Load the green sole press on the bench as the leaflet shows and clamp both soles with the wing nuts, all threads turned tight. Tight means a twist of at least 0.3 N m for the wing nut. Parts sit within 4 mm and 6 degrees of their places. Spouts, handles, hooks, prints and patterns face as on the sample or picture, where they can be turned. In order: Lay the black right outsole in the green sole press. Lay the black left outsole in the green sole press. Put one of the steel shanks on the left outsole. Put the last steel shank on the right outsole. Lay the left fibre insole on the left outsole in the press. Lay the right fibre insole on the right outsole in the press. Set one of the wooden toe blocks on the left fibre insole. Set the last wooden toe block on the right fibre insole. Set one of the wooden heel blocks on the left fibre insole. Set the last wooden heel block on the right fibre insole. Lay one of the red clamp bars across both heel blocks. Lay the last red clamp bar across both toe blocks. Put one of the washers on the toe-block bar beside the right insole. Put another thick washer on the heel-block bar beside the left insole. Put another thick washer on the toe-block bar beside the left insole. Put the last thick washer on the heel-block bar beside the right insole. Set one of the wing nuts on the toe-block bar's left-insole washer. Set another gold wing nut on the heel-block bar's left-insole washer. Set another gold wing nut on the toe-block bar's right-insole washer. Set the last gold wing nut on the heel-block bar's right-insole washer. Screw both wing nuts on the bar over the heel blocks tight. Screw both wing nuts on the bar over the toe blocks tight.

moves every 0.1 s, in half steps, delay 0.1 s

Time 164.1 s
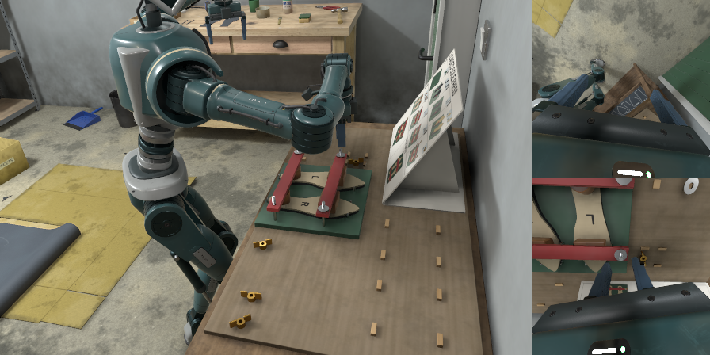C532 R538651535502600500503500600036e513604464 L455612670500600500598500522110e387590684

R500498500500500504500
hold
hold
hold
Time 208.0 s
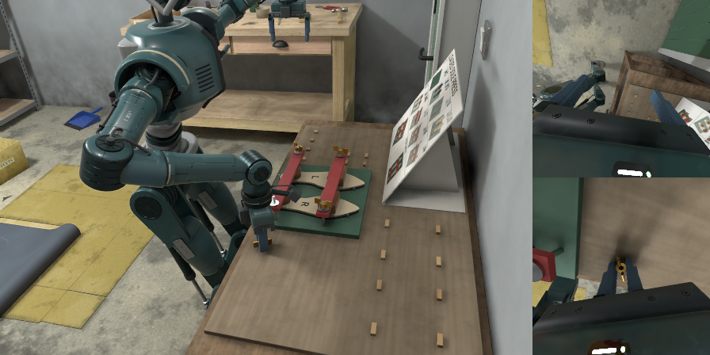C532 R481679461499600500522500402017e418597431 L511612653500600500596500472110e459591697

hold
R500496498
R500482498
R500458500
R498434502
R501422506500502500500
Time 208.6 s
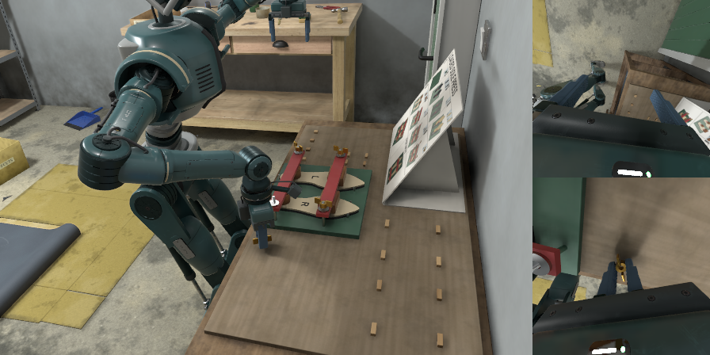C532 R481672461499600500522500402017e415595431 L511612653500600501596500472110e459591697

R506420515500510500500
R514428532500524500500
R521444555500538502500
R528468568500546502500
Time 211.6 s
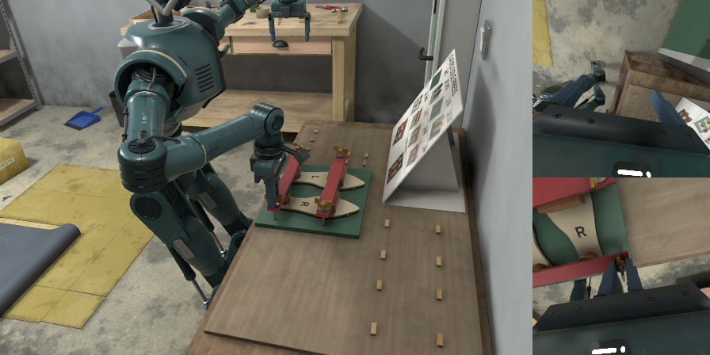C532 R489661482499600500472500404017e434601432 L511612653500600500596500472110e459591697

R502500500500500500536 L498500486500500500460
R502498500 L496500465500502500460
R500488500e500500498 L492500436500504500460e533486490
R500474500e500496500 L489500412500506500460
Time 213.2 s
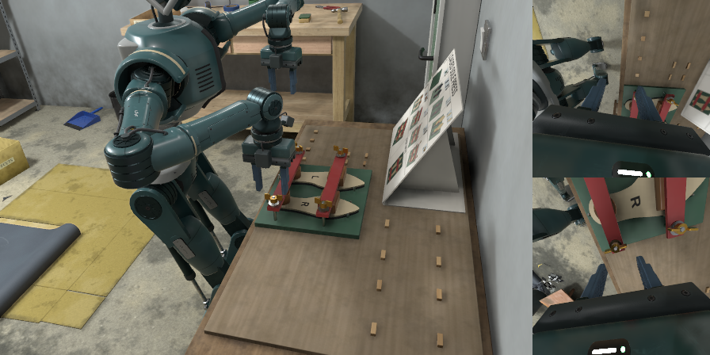C532 R489650476499600500599501486053e429597431 L500632568500600502589501454053e514577642

R499500488500392500500 L488582386498506500500
R499500488500392500500 L489576398496506500500
R499500488500392500500 L491560424496506500500
R499498488500394500500 L497536455498504500500
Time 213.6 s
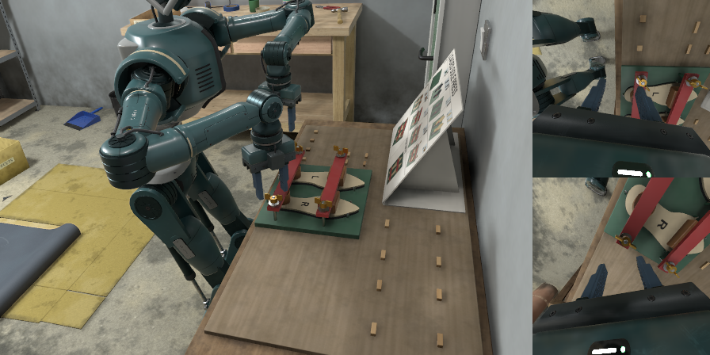C532 R489650473499600500578500562053e427597431 L497648546500600501587500450053e518586619

R499498488500392500500 L501516478
R499502488500392500500
R501506488500400500500
R501510488498410500500
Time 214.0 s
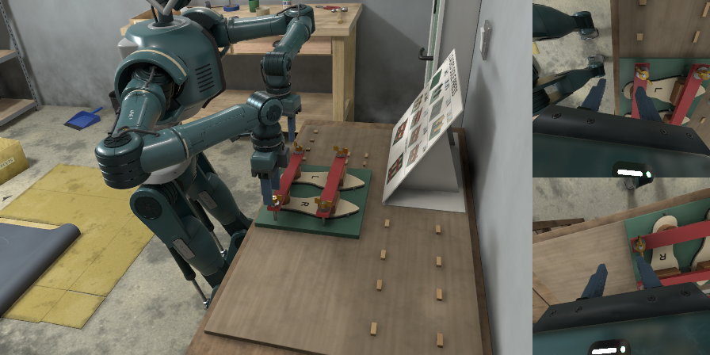C532 R489650471499600501510499599053e426597431 L497650544500600501586500450053e518587616

R499514492498434500500
R499514496500460500500
R500508498500480500500
hold
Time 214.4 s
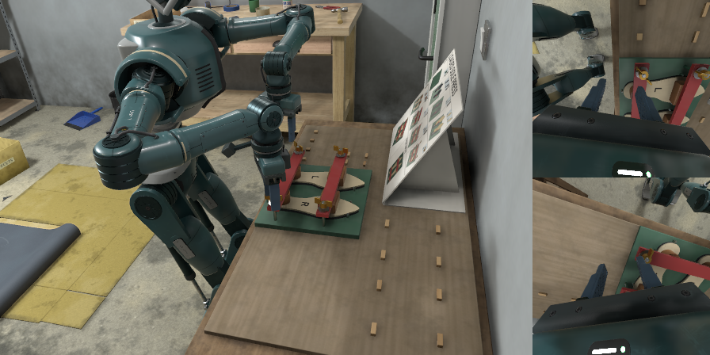C532 R489653469499600500475500597053e425597431 L497650544500600501586500450053e518587616

hold
R500506500 L498510500498500500500
R502514500 L496520498
R502522500 L496528498
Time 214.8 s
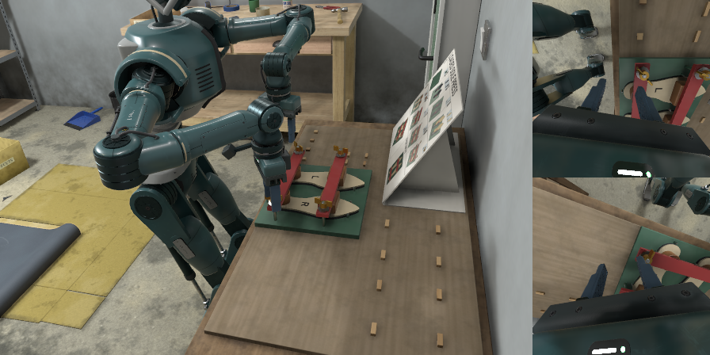C532 R489654469499600500475500597053e425597431 L497652544500600500586499450053e518588616

R500522500 L498530500
R500514500 L500520500
hold
hold
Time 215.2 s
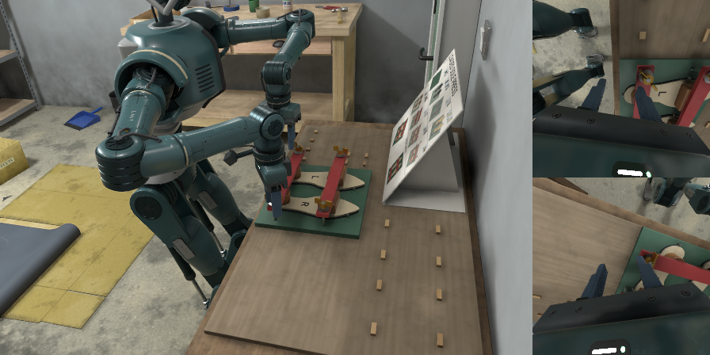C532 R489657469499600500475500597053e425598431 L497656543500600500586499450053e518590616

hold
R480500514 L501500526
R466500528 L508500551
R483500540e512498499 L526500550
R512500546e542506501 L546500532
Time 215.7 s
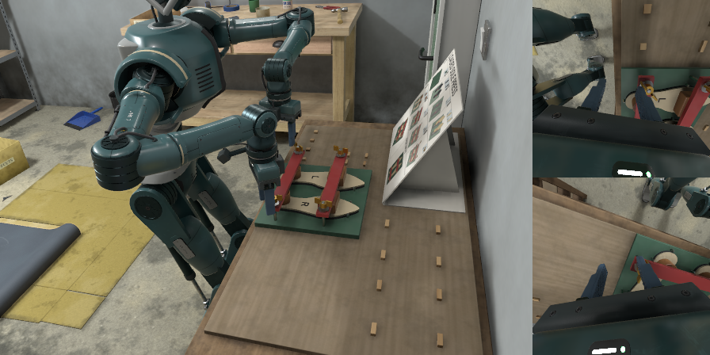C532 R485657475499600500476500597052e425597431 L499656551500600499586499449053e518590624

R540500537 L552500502500500500500
R556500523 L542500473
R559500495 L518500450
R548500472 L491502440
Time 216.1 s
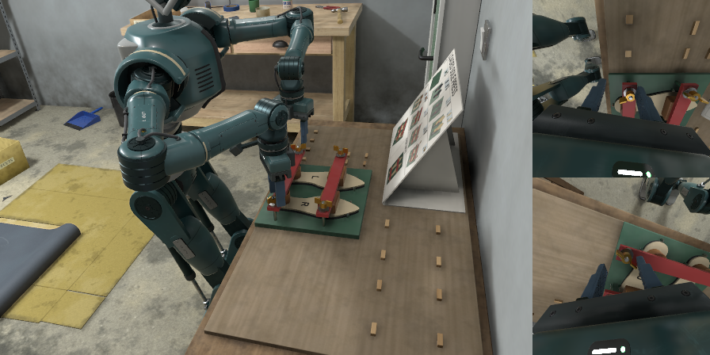C532 R495658479499600500475500597053e437600432 L507656547500600499586500449052e518591622

R518500456 L464500451e497498443
R488500450 L445500473e497496461
R461500461 L449500508e499494494
R444502479 L465500538
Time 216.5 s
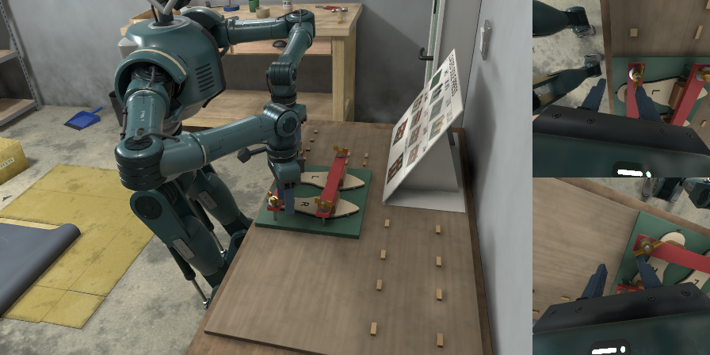C532 R494658470499600500476499597053e430598431 L498657542501600499586499449053e518590615

R443502505 L493500556
R454500529 L521500557
R482500544 L543502540
R510500550 L555502515
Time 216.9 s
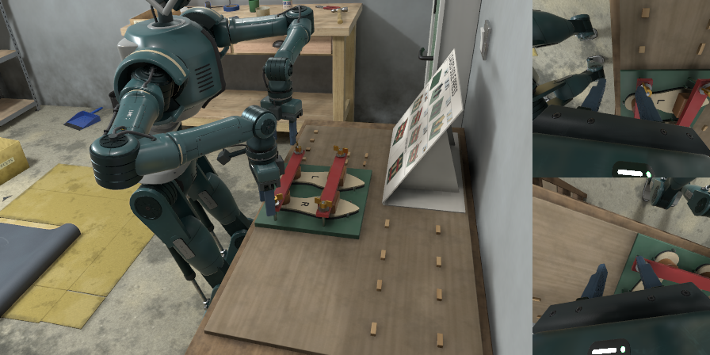C532 R485658474500600500476500597052e424597431 L501657552500600499586499449053e518590626

R537500541 L545500479
R556500523 L526500453
R559500495 L497500441
R548500474 L470500446
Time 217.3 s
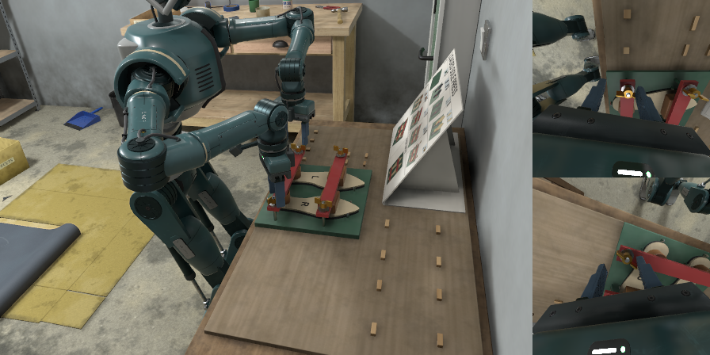C532 R495658479499600500475500597053e436601432 L506657545500600500586500450053e518590619

R518500456 L450500468
R490500450 L446500499
R463500461 L462500532
R446500479 L485500553
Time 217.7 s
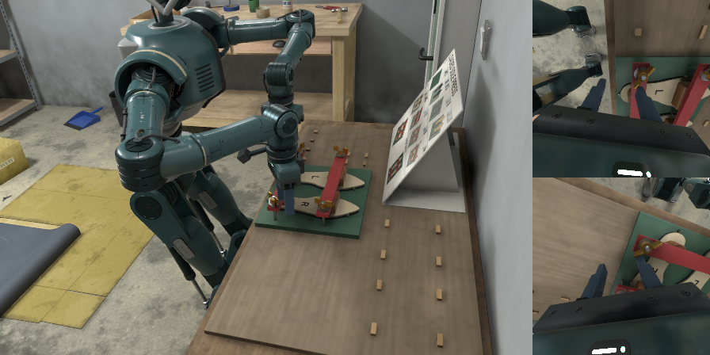C532 R494658470499600501476499597053e430599431 L497657544501600499586499449053e518590616

R443500505 L515500556
R454500529 L538502547
R482502544 L552502521
R510502548 L550500488
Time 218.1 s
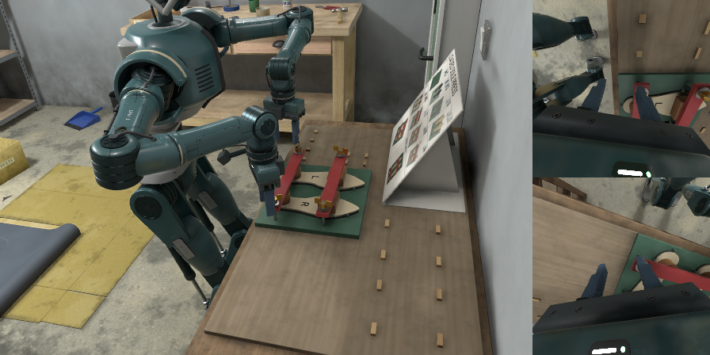C532 R485658474500600500476500597052e424597431 L503657552500600499586499449052e518590627

R535502539 L529500457
R556500523 L507500442
R559500497e549506508 L476500447
R548500474 L455500460e497496455
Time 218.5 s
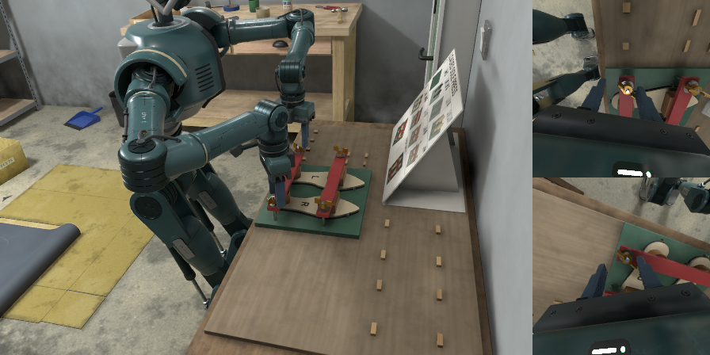C532 R495658479499600500475500597053e437601432 L505657543500600500586500450053e518591617

R518498456 L447500489e498490482
R490498450 L455500523e501492512
R465500461 L478500550
R446500479 L507500559
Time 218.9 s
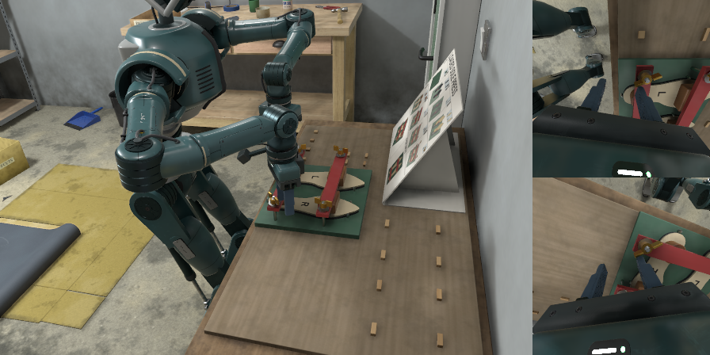C532 R494658470499600501476499597053e430599431 L497657546501600499586499449053e518590619

R443502505 L534502549
R454502527 L551502527
R481502542 L551500492
R508500547 L537500464
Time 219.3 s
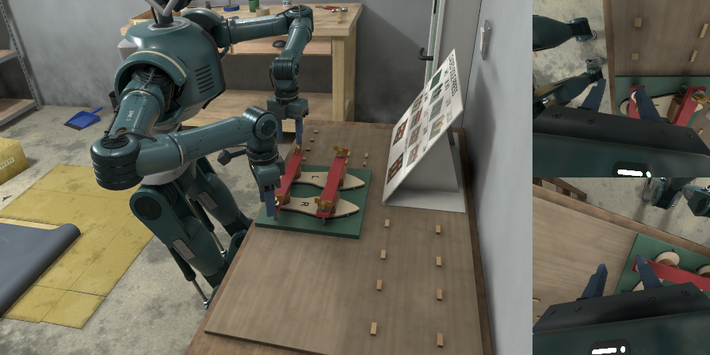C532 R485658474500600500476500597052e424598431 L505657552500600499586500449052e518590626

R535500539 L509500447
R553500525 L485500444
R545500508 L475500459
R522500499 L482500482
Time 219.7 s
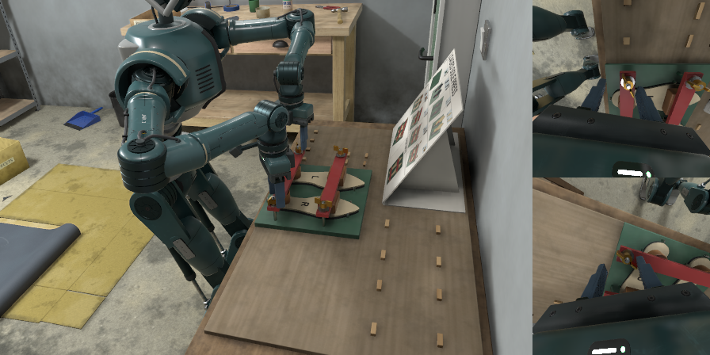C532 R494659480499600500475500597053e436601432 L504657542500600499586499450053e518591616

R489504507 L512504501
R468506518 L535508512
R472512515 L531512510
R489514505 L510512503
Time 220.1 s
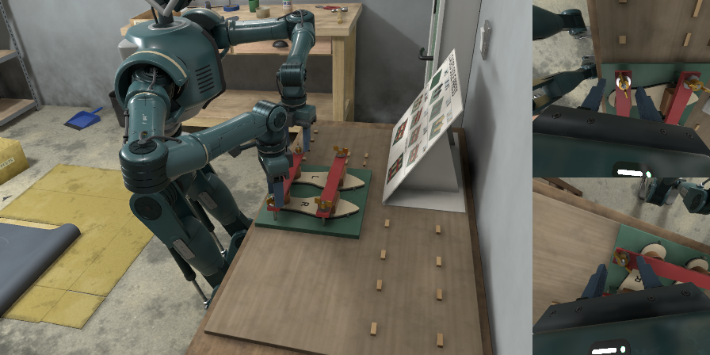C532 R490660482499600500475500597053e434601432 L508659543500600499586499449053e518592618

R498510500 L500508500
hold
hold
hold
R500500500500500500460 L500500500500500500460
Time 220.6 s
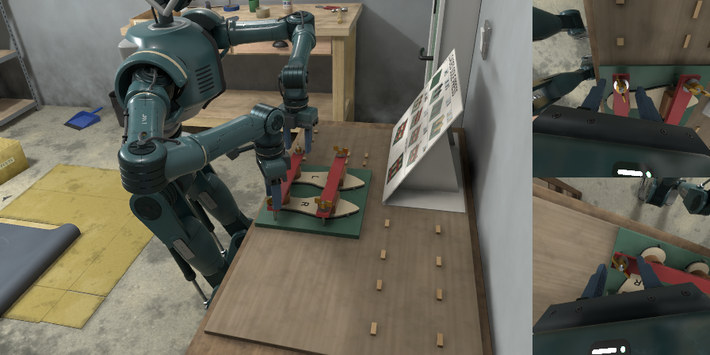C532 R489661482499600500475500597053e434601432 L508660543500600499586499449053e518592618

R500500502500500500460 L500500500500500500460
R500500502500500500460 L500500500500500500460
R500500500500500500462 L500500500500500500461
hold
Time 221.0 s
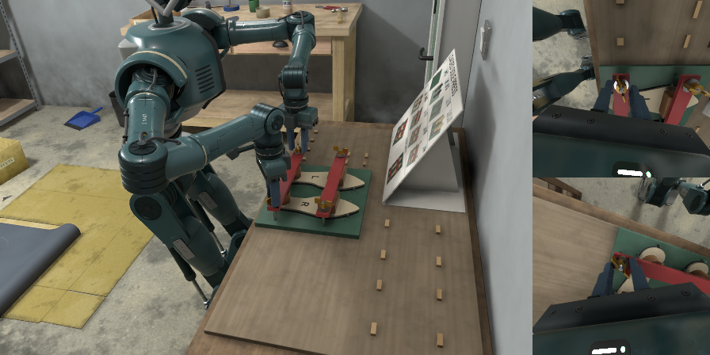C532 R489661482499600500475500597020e434601432 L508660543500600499586499449021e518592618

hold
hold
hold
R500500502500524500500 L500500500500524500500
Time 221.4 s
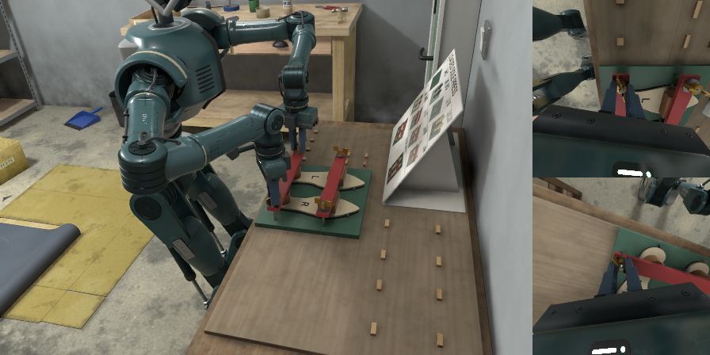C532 R489661482499600500475500597016e434601432 L508660543500600499586499449016e518592618

R500500502500566500500e502496500 L500500500500568500500
R500500502500596500500 L500500500500598500500
R500500502500606500500 L500500500500606500500
R500500502500608500500 L502500500500608500500
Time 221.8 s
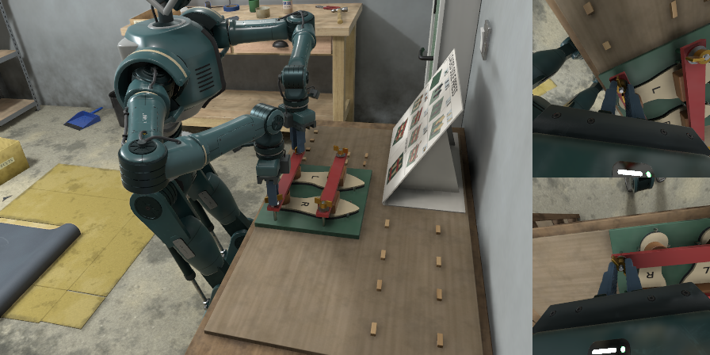C532 R489661482499600500537501593016e434601432 L508660543500600499539499408016e518592618

R500500502500608500500 L502500498500606500500
R500500502500610500500 L502500498498608500500
R500500502500608500500 L502500498498608500500
R502500502500608500500e504498500 L502500498498608498500
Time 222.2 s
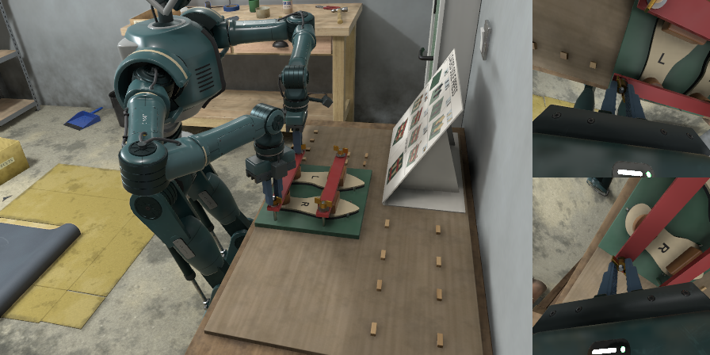C532 R489661482499600500593501538016e434602432 L508660543500600500461500408016e518592618

R502500502500608500500 L502500498498608500500
R502500502500606498500 L500500498498606500500
R502500502500608498500 L500500498498606500500e500494500
R502500502500608498500 L500500498498606500500
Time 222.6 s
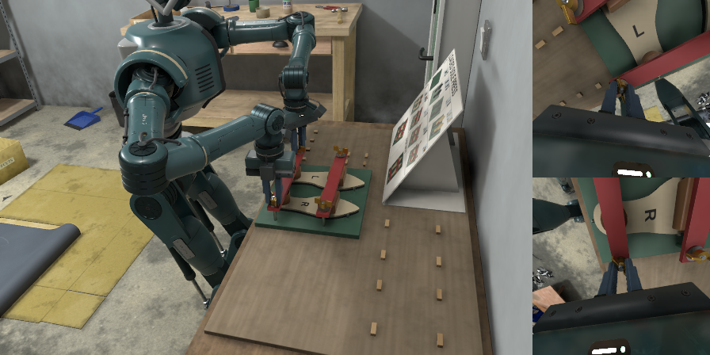C532 R489661482498600500591501459016e434602432 L508660543500600500406500465016e518592618

R502500502500608498500 L500500498498608500500
R502500502500606498500 L500500498498606500500
R502500502500606498500 L500500498498606500500
R502500502500608500500 L500500498498606500500
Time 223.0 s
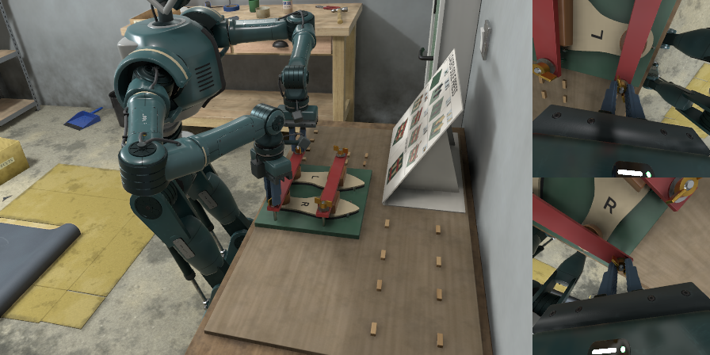C532 R489661482499600500534501406016e434602432 L509660543500600500410500543016e518592618

R502500502500610500500 L500500498498608500500
R502500502500604500500 L500500498498608500500
R502500502500592498500e502496500 L498500498498608500500
R502500502500580498500 L498500498500602500500
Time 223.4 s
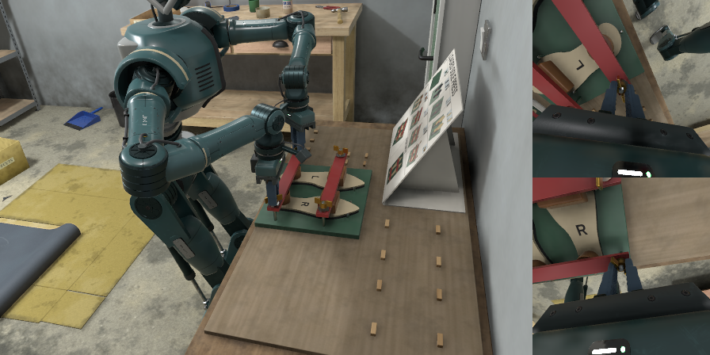C532 R489661482499600500463499407016e434602432 L509660543500600500468500595016e518592618

R502500502500572500500 L498500498500590500500e500494500
R502500502500556500500 L498500498498568500500
R502500502500538500500 L498500498498544500500
R502500502500526500500 L498500498500528500500
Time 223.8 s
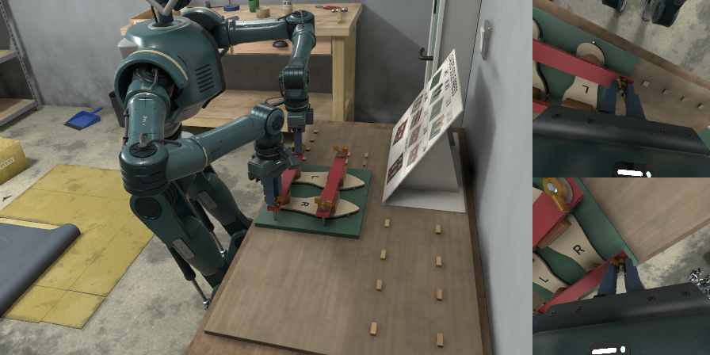C532 R489661482499600500433499426016e434602432 L509660543500600500519500598016e518592617

R502500502500522500500 L498500498500524500500
R502500502500522500500 L498500498498524500500
R502500502500522500500 L498500498498522500500
R502500502500520500500 L498500498500520500500
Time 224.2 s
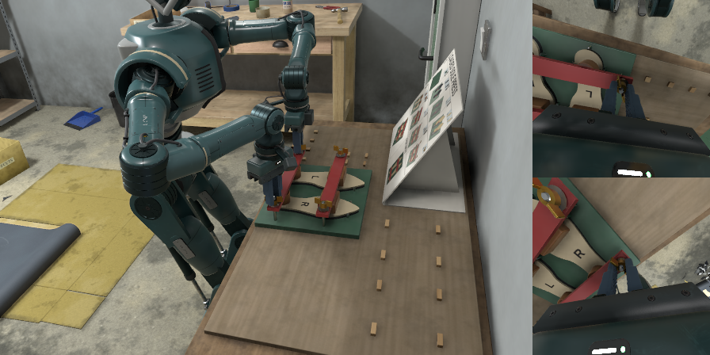C532 R489661482498600500428499431017e434602432 L509660543500600500531500595016e518592617

L498500498500518500500
L498500498498516500500
L500500498498516500500
L500500498500516502500
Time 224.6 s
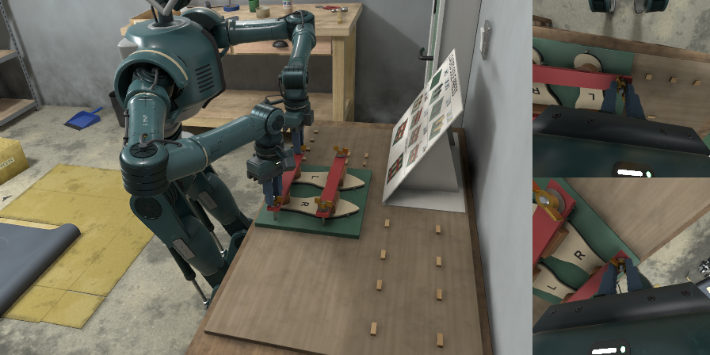C532 R489661482498600500426499432017e434603432 L509660543501600499540500591016e518592617

L500500498500516502500
L500500498498512500500
hold
hold
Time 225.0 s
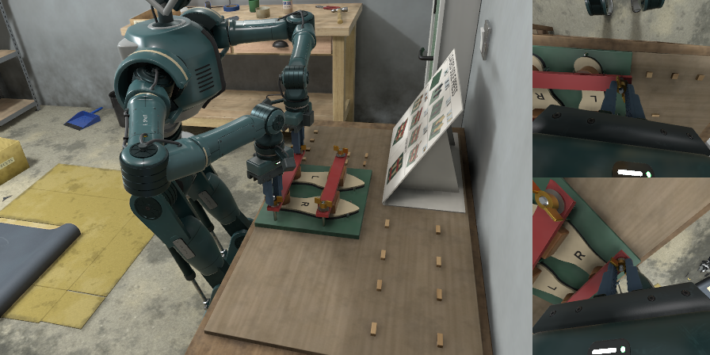C532 R489661482498600500426499433017e434603432 L509660543500600500546500589016e518592617

R502500502502510498536 L500500498500504500537
hold
R500500500500508500500
L498500502
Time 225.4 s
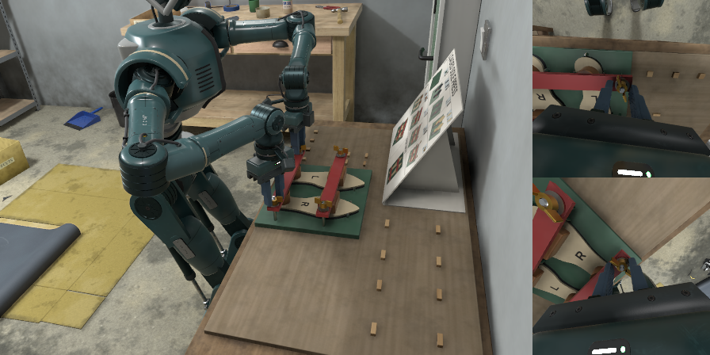C532 R489661482499600500424499435036e434602432 L509660543500600500547500588038e518592617

hold
hold
hold
hold
R500492500 L500494500
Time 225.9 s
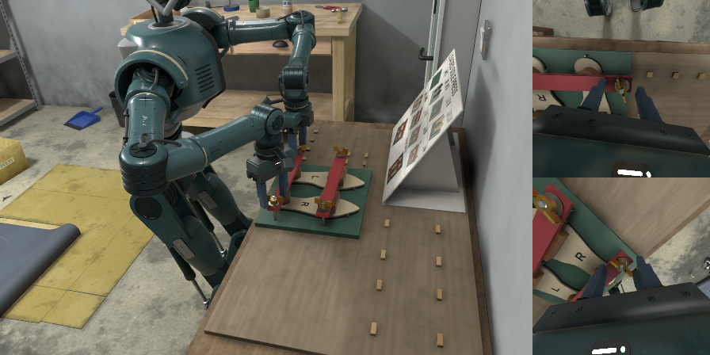C532 R489661482499600500423499436053e434602432 L508660543500600500547500588053e518592617

R500480500 L500480500
R500462498500496500500 L502462500500496500500
R500444496500490500500 L504444500500490500500
R503444488500470500500 L508442499500472500500
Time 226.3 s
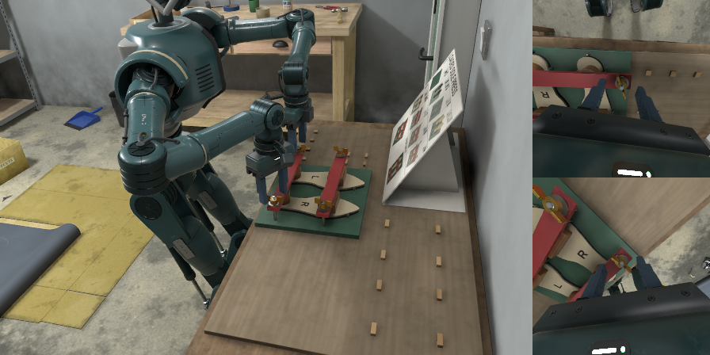C532 R489655482499600500425499434053e434600432 L509654543500600500545500589053e518588618

R509460479500444500500 L514458498500448500500
R514478469500422500500 L520476499500424500500
R515492464500406500500 L525492497500408500500
R517498464500396500500 L527498497500398500500e498488498
